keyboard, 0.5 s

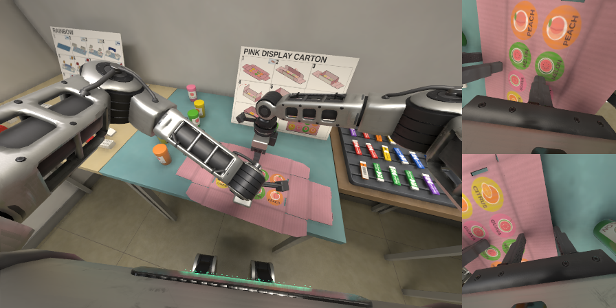R 101 455 352, -2 100 -3, 33 3 94, 57. L 59 465 231, 14 90 40, -30 43 -85, 0. Base. Head 6 52. Camera 480, 0 79 62, 100 0 0

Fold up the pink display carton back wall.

R> a2 r30 s7 k6 j2 x3
